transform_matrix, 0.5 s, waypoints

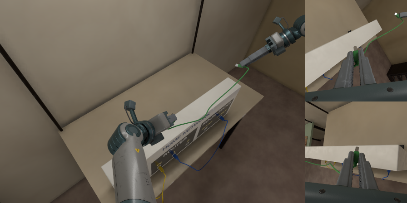R 712 -293 421, 43 57 -70, -7 -75 -65, 12. L 723 178 425, 12 -80 -59, -43 -57 70, 12. Base. Camera 487 479 997, 46 -42 -78, -67 -74 0
right matrix: 0.898 -0.071 0.434 0.712 -0.334 -0.752 0.568 -0.293 0.286 -0.655 -0.699 0.421; gripper: 0.012
left matrix: 0.894 -0.431 0.124 0.723 -0.166 -0.575 -0.801 0.178 0.417 0.695 -0.585 0.425; gripper: 0.012
base: 0.000 0.000 0.000

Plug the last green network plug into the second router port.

right matrix: 0.899 -0.071 0.433 0.713 -0.333 -0.753 0.568 -0.293 0.285 -0.655 -0.700 0.421; gripper: 0.000
left matrix: 0.894 -0.431 0.123 0.723 -0.166 -0.574 -0.801 0.178 0.416 0.696 -0.585 0.425; gripper: 0.000
base: -0.100 -0.018 -0.005
